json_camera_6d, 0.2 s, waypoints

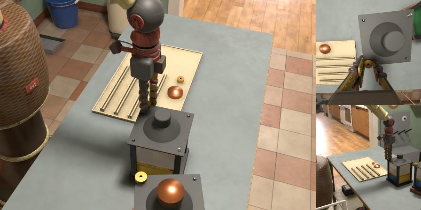R -31 -7 951, -2 69 72, -31 68 -66, 23. Base. Camera 881, 2 -69 -72
{"arm": {"position": [-0.031, -0.007, 0.951], "rotation": [0.951, 0.232, -0.202, -0.307, 0.682, -0.664], "gripper": 0.023}, "base": [0.000, 0.000, 0.000]}

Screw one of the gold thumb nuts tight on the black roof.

{"arm": {"position": [-0.032, -0.008, 0.951], "rotation": [0.714, 0.512, -0.476, -0.700, 0.510, -0.501], "gripper": 0.000}, "base": [0.001, 0.000, 0.000]}
